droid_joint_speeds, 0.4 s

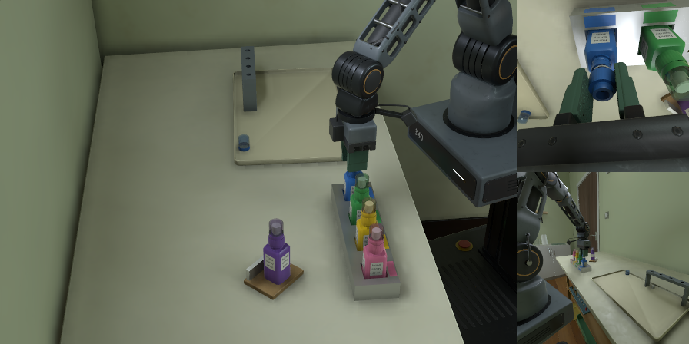R joints -22 17 109 0 54 -148, 450 154 122, -1 0 -100, 18 98 0, 27. Torso joints 408. Base. Camera 1086 1373 1082, -27 -76 -58, -93 36 -3

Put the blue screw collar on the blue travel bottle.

[0.00, 0.02, 0.04, -0.01, -0.06, 1.68, 1.00, 0.000, 0.000, 0.000, 0.000]
